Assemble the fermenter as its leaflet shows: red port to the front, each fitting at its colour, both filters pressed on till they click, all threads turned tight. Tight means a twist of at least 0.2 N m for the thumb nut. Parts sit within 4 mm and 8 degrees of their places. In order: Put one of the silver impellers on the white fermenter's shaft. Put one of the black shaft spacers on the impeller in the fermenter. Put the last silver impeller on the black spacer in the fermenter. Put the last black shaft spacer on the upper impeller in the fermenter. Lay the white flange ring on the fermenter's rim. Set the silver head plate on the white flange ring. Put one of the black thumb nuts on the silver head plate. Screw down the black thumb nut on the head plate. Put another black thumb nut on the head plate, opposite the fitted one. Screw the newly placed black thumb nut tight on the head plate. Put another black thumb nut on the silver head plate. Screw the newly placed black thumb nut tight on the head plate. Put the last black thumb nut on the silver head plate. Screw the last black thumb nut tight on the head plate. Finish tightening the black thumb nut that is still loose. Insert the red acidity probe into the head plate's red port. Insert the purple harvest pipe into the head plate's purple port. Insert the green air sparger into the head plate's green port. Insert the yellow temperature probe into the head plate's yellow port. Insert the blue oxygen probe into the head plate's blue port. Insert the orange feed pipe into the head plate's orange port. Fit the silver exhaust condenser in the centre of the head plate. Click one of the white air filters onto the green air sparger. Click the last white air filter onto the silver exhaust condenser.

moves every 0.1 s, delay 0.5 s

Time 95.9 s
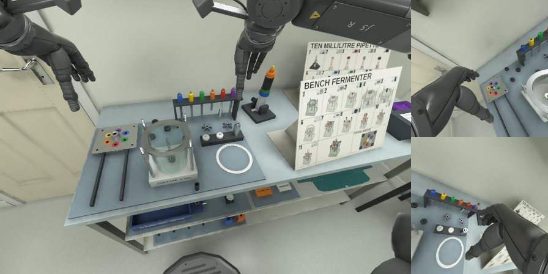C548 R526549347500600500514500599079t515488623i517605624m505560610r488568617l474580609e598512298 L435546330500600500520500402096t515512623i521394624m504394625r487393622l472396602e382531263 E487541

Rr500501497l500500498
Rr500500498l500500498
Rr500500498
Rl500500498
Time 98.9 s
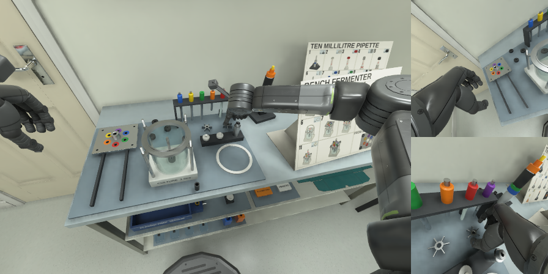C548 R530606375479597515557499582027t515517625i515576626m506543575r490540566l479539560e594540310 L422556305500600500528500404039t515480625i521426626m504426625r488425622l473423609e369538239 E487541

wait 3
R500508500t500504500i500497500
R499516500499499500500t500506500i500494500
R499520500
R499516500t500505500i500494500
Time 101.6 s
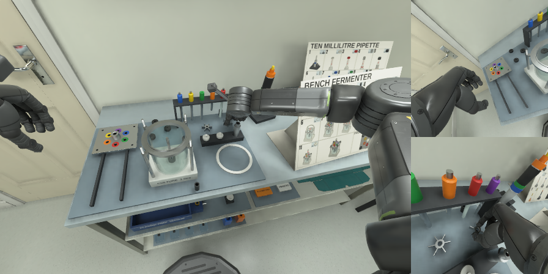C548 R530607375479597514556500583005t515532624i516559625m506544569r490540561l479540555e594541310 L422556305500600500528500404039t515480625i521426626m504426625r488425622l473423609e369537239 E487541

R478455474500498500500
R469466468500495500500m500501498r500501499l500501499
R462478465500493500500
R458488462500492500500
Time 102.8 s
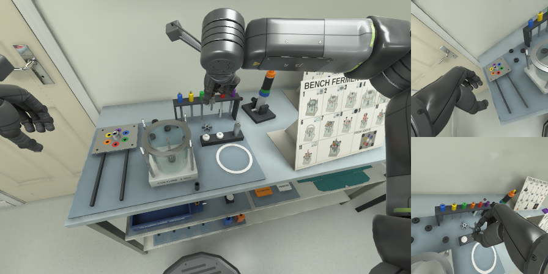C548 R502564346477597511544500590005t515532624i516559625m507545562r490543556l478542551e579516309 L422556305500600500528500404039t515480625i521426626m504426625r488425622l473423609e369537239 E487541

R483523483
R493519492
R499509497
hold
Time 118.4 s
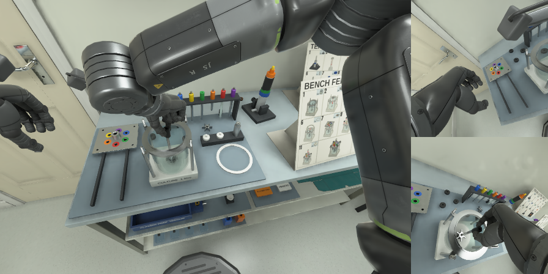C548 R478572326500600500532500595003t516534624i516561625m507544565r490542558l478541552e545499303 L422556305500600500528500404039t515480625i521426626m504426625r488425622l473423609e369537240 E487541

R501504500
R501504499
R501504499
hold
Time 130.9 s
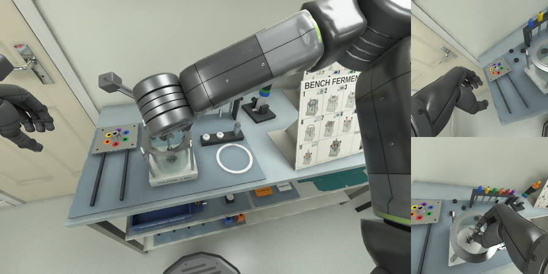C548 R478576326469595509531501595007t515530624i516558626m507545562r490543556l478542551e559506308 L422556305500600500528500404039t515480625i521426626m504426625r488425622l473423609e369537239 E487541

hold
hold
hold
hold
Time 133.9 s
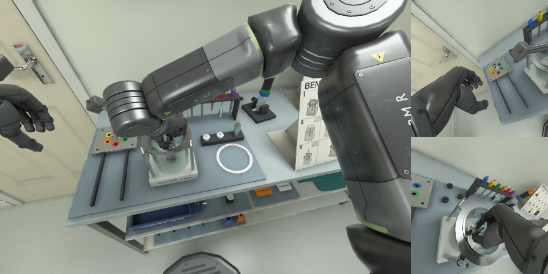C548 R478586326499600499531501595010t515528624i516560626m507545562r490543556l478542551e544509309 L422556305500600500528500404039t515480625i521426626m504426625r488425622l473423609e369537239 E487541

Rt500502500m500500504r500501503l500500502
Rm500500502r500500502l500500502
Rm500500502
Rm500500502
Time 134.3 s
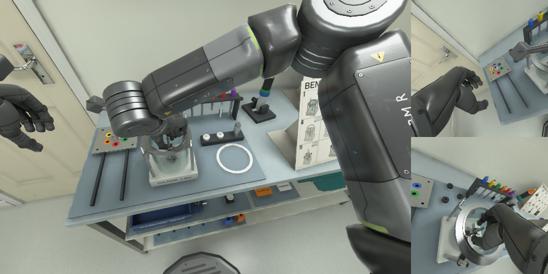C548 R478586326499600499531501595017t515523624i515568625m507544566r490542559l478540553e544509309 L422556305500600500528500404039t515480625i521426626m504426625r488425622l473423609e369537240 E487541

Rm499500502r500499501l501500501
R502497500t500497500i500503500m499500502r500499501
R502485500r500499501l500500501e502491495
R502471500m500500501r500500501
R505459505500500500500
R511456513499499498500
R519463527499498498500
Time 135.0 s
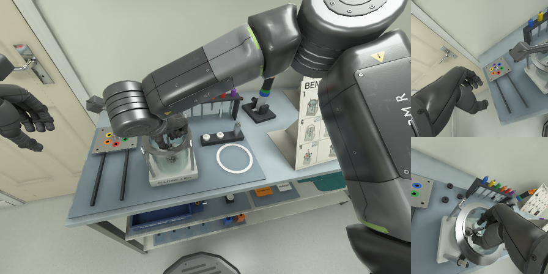C548 R478586326499600499531501595015t515526624i515568625m507544572r490541564l478540558e544509309 L422556305500600500528500404039t515480625i521426626m504426625r488425622l473423609e369537240 E487541

R526475537500498497500
R530485544500497496500
R531489545499495495500
R532493546499495495500
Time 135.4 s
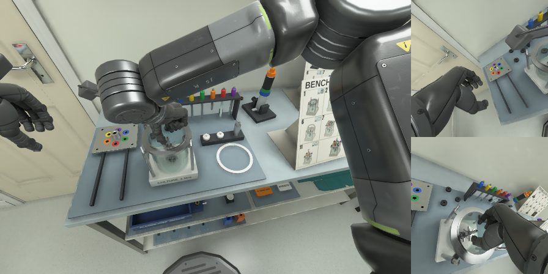C548 R478576327500600499531501595020t515523625i515571625m506544574r490540566l478540559e547504307 L422556305500600500528500404039t515480625i521426626m504426625r488425622l473423609e369537239 E487541

R532494545500496495500
R532496545500496495500
R532496546500496495500e512507503
R532498546500496495500e508508504
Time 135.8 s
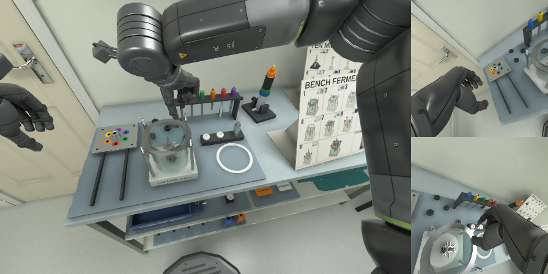C548 R487565340504600498528501596020t515523625i515571625m506544574r490540566l478540559e556502306 L422556305500600500528500404039t515480625i521426626m504426625r488425622l473423609e369537240 E487541

R531498545500496495500e504509505
R531499545500496495500
R531500545500496496500
R529503541
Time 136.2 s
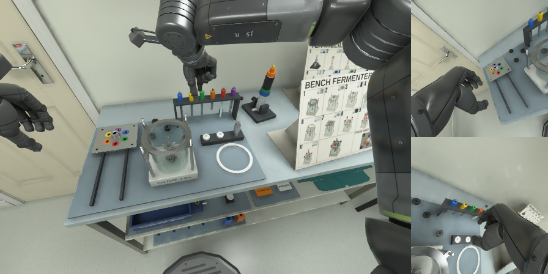C548 R500562358511599497522501597020t515523625i515571625m506544574r490540566l478540559e564506308 L422556305500600500528500404039t515480625i521426626m504426625r488425622l473423609e369537239 E487541

R525504534
R514503519
R506501507
hold
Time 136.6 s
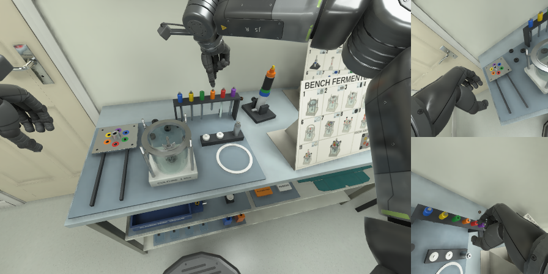C548 R513562377518598496517501599020t515523625i515571625m506544574r490540566l478540559e566510310 L422556305500600500528500404039t515480625i521426626m504426625r488425622l473423609e369537239 E487541

hold
hold
hold
hold
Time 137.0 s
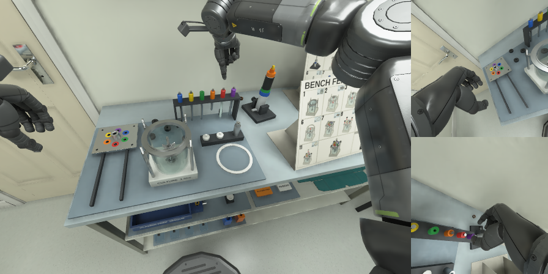C548 R522564390520598496515501599020t515523625i515571625m506544574r490540566l478540559e566515312 L422556305500600500528500404039t515480625i521426626m504426625r488425622l473423609e369537239 E487541

R502498499 B500500501
R504498498 B500500502
R506498498500501500500 B500500504
R508499498 B500500505
R510499498500501500500 B500500507
R512499498500502500500 B500500509
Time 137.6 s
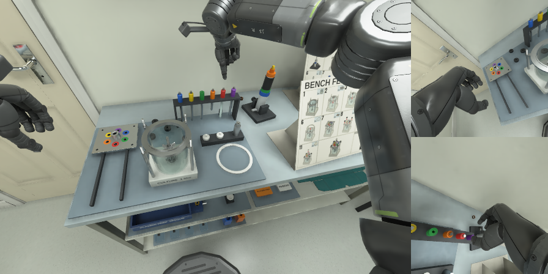C548 R522564391520598497515500599020t515523625i515571625m506544574r490540566l478540559e566515312 L422556305500600500528500404039t515480625i521426626m504426625r488425622l473423609e369537239 E487541

R514499498500502500500 B500500510
R516499497500503500500 B500500511
R518499497500503500500 B500500513
R519499497500503500500 B500500514
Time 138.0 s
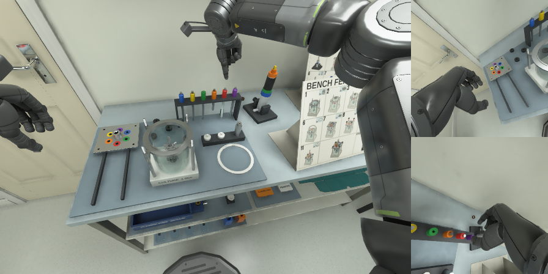C548 R524564390520598497515500599020t515523625i515571625m506544574r490540566l478540559e568514312 L422556305500600500528500404039t515480625i521426626m504426625r488425622l473423609e369537239 E487541

R521499496500503500500 B500500515
R523499495500504500500 B500500517
R524499495500504500500 B500500518
R525499494500504500500 B500500519
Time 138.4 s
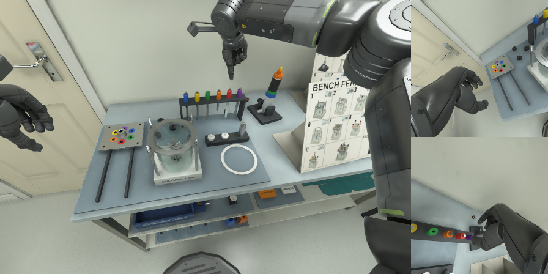C548 R529564390520598496518500598020t515523625i515571625m506544574r490540566l478540559e572514311 L422556305500600500528500404039t515480625i521426626m504426625r488425622l473423609e369537239 E487541

R527499494500504500500 B500500520
R527499493500504500500 B500500520
R528499493500505500500 B500500521
R529498492500505500500 B500500522
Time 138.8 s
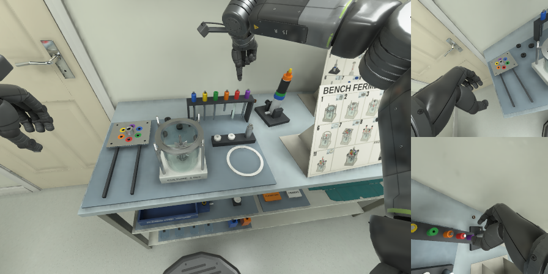C548 R537564388520598495523500597020t515523625i515571625m506544574r490540566l478540559e578514309 L422556305500600500528500404039t515480625i521426626m504426625r488425622l473423609e369537239 E487541

R529499491500505500500e518497490 B500500523
R530499490500505500500 B500500524
R530498489500505500500 B500500524
R531499489500505499500 B500500524
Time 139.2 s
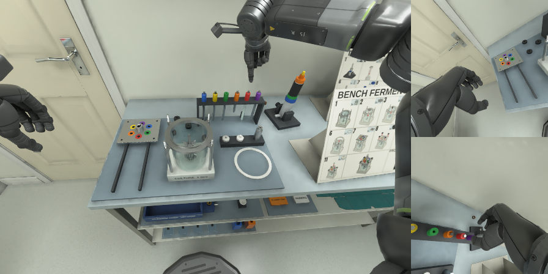C548 R547564386520598494528500596020t515523625i515571625m506544574r490540566l478540559e585514306 L422556305500600500528500404039t515480625i521426626m504426625r488425622l473423609e369537239 E487541

R531499488500505500500 B500500524
R531499488500505500500 B500500524
R531499487499506500500 B500500524
R531499486499506500500 B500500525
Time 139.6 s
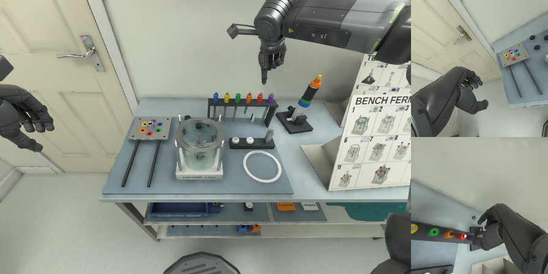C548 R560564383519598493536500593020t515523625i515571625m506544574r490540566l478540559e594514302 L422556305500600500528500404039t515480625i521426626m504426625r488425622l473423609e368537238 E487541

R529499486500505500500 B500500525
R529498486500505500500 B500500525
R528499486500505500500 B500500524
R528499485500505500500 B500500523
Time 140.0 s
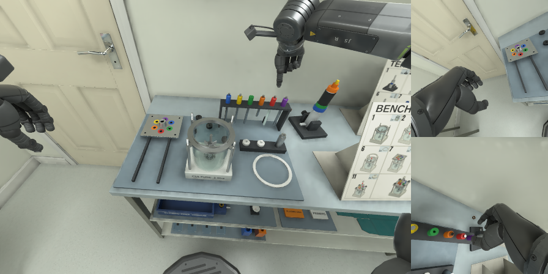C548 R570564379518598492541500591020t515523625i515571625m506544574r490540566l478540559e601515297 L422556305500600500528500404039t515480625i521426626m504426625r488425622l473423609e369537239 E487541

R527499485500505499500 B500500522
R526499485500505499500 B500500522
R524499485500505500500 B500500522
R522498485500505500500 B500500521
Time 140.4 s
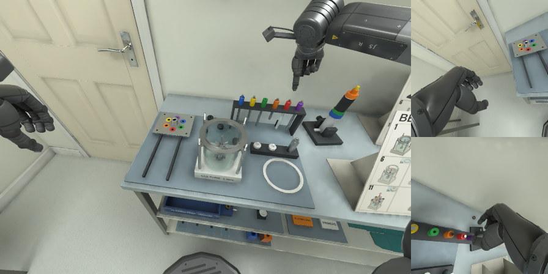C548 R582564373518598490548500588020t515523625i515571625m506544574r490540566l478540559e609517292 L422556305500600500528500404039t515480625i521426626m504426625r488425622l473423609e368537239 E487541

R521498485500504500500e512504486 B500500519
R521499485500504500500 B500500518
R519499486500504500500 B500500517
R518499487499504500500 B500500517
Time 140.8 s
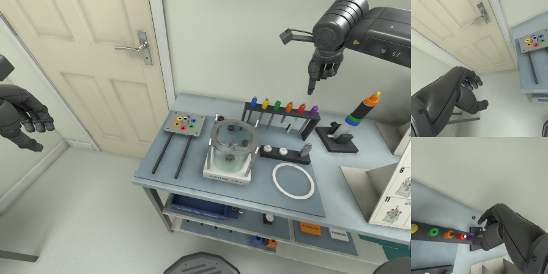C548 R594564367517598489555500584020t515523625i515571625m506544574r490540566l478540559e617521285 L422556305500600500528500404039t515480625i521426626m504426625r488425622l473423609e368537238 E487541

R516499488499503500500 B500500516
R515499489500503500500 B500500514
R513498489500503499500 B500500512
R511498490 B500500511
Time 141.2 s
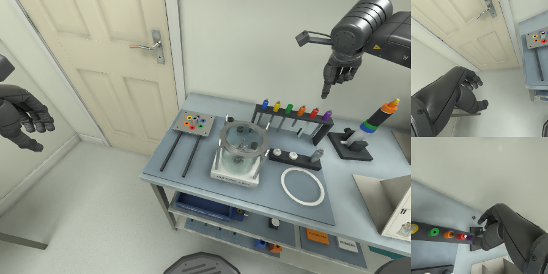C548 R602564362516598488559500581020t515523625i515571625m506544574r490540566l478540559e621522280 L422556305500600500528500404039t515480625i521426626m504426625r488425622l473423609e368538239 E487541

R510499491500502500500 B500500510
R508499493 B500500508
R507499494500502500500 B500500506
R505499495 B500500505
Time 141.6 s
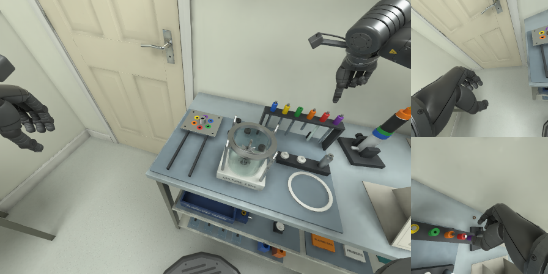C548 R609564357516598487563500578020t515523625i515571625m506544574r490540566l478540559e625526275 L422556305500600500528500404039t515480625i521426626m504426625r488425622l473423609e368538239 E487541

R503499496 B500500504
hold
hold
R500499499
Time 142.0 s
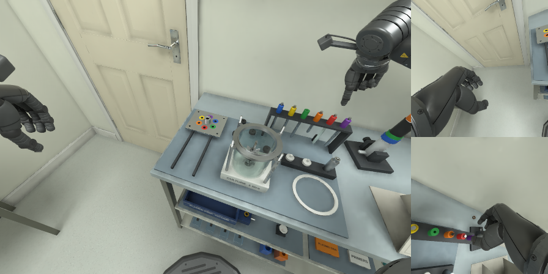C548 R613564354515598487565500576020t515523625i515571625m506544574r490540566l478540559e627529272 L422556305500600500528500404039t515480625i521426626m504426625r488425622l473423609e368538239 E487541

hold
hold
hold
R501499501498504499500
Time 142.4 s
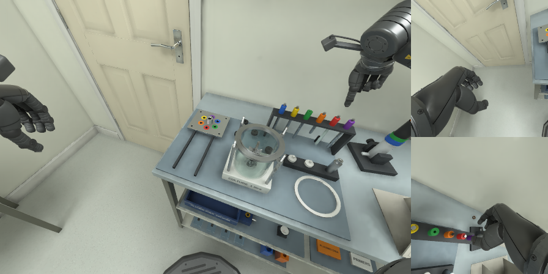C548 R614564352516598486566500575020t515523625i515571625m506544574r490540566l478540559e628530271 L422556305500600500528500404039t515480625i521426626m504426625r488425622l473423609e368538239 E487541

R502500504495508498500e490493516
R502502506493511497500e486491521
R502502507492511496500
R503501506492512496500
R503501506492512496500
R504502505492512496500
R504503505492511497500
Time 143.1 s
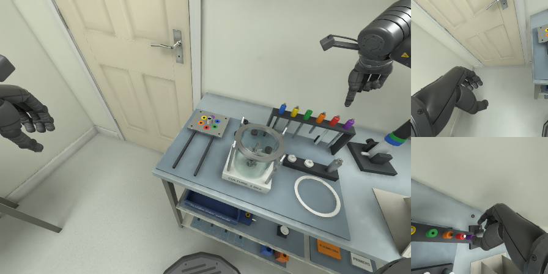C547 R615564353516597483569502572020t515523625i515571625m506544574r490540566l478540559e626528274 L422556305500600500528500404039t515480625i521426626m504426625r488425622l473423609e368538240 E487541

R503503505493512497500
R503503505493512496500
R503502505492512496500
R503503505492511497500
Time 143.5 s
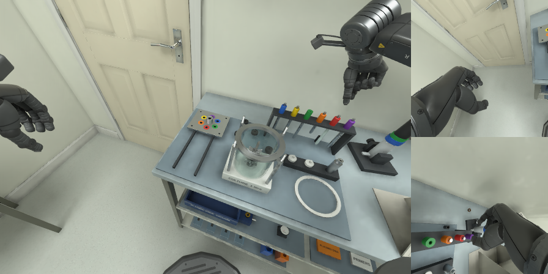C548 R617565355516593467582506557020t515523625i515571625m506544574r490540566l478540559e618523285 L422556305500600500528500404039t515480625i521426626m504426625r488425622l473423609e368537239 E487541

R503504504492511497500
R504506504492511496500
R504513505493511497500
R504522506494510498500
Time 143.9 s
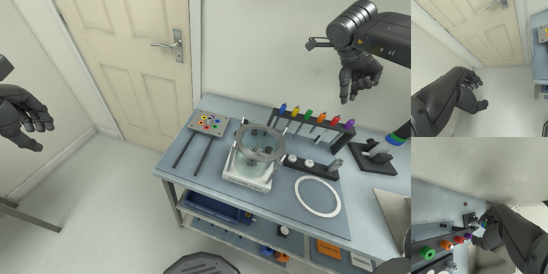C548 R618567357514589456589508544020t515523625i515571625m506544574r490540566l478540559e612521291 L422556305500600500528500404039t515480625i521426626m504426625r488425622l473423609e368537239 E487541

R504532504495509499500
R503538502496506500500
R501541500498503500500
R500541499
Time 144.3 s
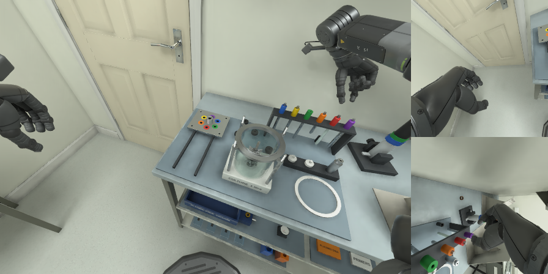C548 R619569359510582444596508528020t515523625i515571625m506544574r490540566l478540559e602523300 L422556305500600500528500404039t515480625i521426626m504426625r488425622l473423609e368537239 E487541

R499540495
R497537491
R496531490
R496522491
